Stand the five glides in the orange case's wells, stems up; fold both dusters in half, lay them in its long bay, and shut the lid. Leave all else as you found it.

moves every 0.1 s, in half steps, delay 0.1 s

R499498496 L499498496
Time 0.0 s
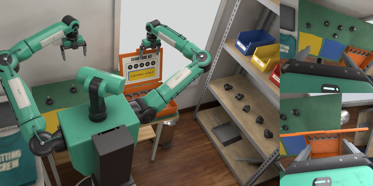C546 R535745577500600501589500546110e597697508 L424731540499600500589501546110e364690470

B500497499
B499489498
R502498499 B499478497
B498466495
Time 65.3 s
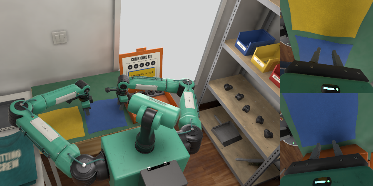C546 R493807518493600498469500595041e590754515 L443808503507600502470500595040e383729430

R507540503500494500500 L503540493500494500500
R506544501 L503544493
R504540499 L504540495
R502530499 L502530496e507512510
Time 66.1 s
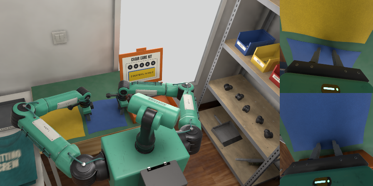C546 R494819519493600498466500594041e591761514 L444821502507600503467500594040e384734432

hold
hold
R502506499500500500509
hold
hold
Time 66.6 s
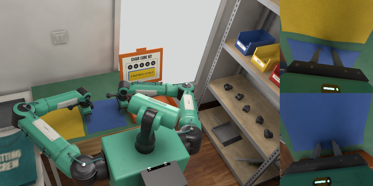C546 R494819519493600498466500594039e590761514 L444821502507600503467500594040e384735432

hold
R502504499500500500490 L501506497500498500490
R502504499500500500490 L501508497500498500490
R502504499500500500490 L499506498500500500490
R500506500500500500490e500498500 L499506498500500500490
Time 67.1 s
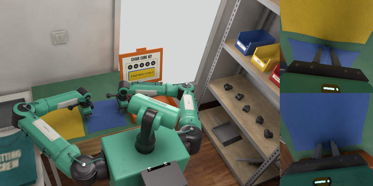C546 R494819519493600498466500594021e590761514 L444821502507600503466500594031e384735432

R500508500500500500492e500498500 L499504498500500500490
R500508500500500500490 L499504498500500500490
R502510499500500500493 L500502500500500500490
R502510499500500500494 L500502500500500500490
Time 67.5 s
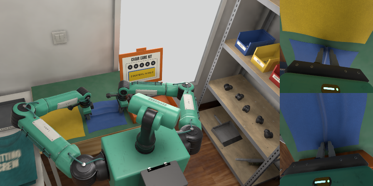C546 R494819519493600498466500594004e590760514 L444821502507600503467500594012e384734432

L500502500500500500494
L500502500500500500494
hold
hold
R502490499 L501480497
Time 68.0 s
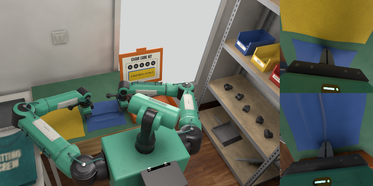C546 R494819519493600498466500594003e590760514 L444821502507600502467500594003e384734432

R503466498 L499456496
R504434495 L501428494
R503412491 L505412489
R503402491 L505402489
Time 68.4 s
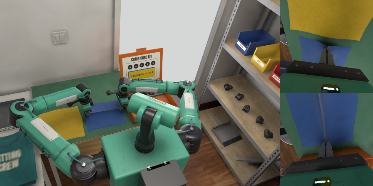C546 R495811519493600498466500594003e591757515 L444810502507600503467500594003e383731430

R503402491e498450504 L503402491e500454486
R503402493e496448505 L502402492e501456487
R503400493e495450503 L502402492e504454488
R507400493e496454501 L506400491e503474493
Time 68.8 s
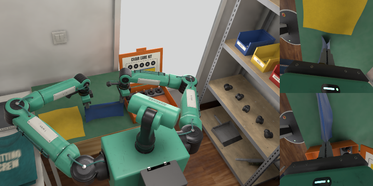C546 R495790517492600498466499594003e591747516 L444790500507600503466500594003e383721427

R514402493e502454499 L514402493e508462494
R537414497 L535414495e522454507
R560426500 L561426498500500500500e536452524
R588456506 L589456503e545470542
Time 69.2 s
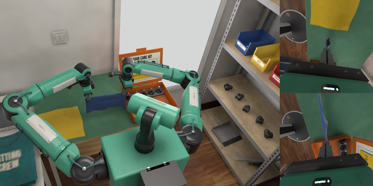C546 R500771516493600498466499594003e593737515 L449771499507600503466500594003e385712425

R604480507 L605480506e555480557
R610498510500498500500 L611496507e561488562
R609500511 L611500507e566490562
R609502508499498498500 L610504506500498500500e571490558
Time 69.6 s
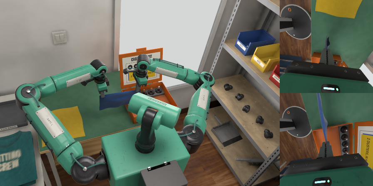C546 R521767519492600498465499594003e612736511 L470767501507600503466500594003e395707435

R609502508 L609504504e574492556
R610502510 L610502506e577492554
R608502509 L610502506
R608502509500498500500 L610502506501498497500
